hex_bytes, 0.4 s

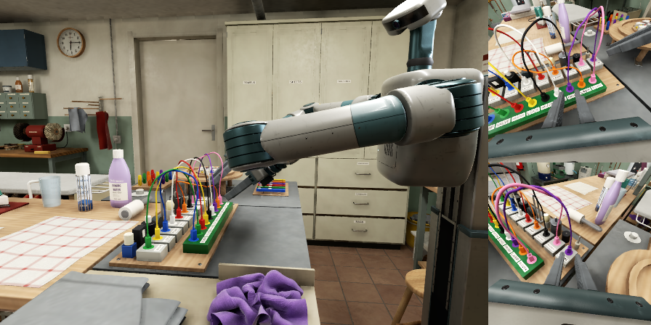R -130 279 1284, -69 63 -36, -46 0 89, 26. L -45 282 1064, -72 63 30, 38 0 92, 26. Base. Camera 387, 0 16 99, 100 0 0

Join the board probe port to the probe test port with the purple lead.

8057FD6507F38087FF5F47FF7FA65B7F48088045F4800800800
